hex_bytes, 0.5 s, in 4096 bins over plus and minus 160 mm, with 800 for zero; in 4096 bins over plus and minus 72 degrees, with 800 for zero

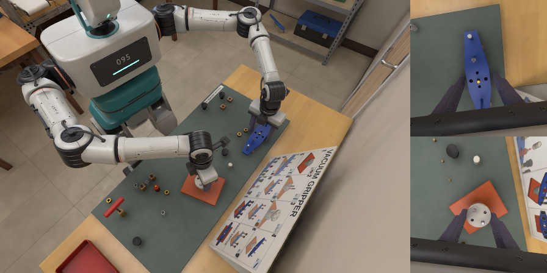R -21 788 293, 0 100 0, 44 0 -90, 57. L 216 830 511, 0 100 0, 78 0 -62, 70. Base. Camera 863, -1 86 52, 100 2 0

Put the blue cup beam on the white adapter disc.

8008008008008008006A1800800800800800800A49800800800
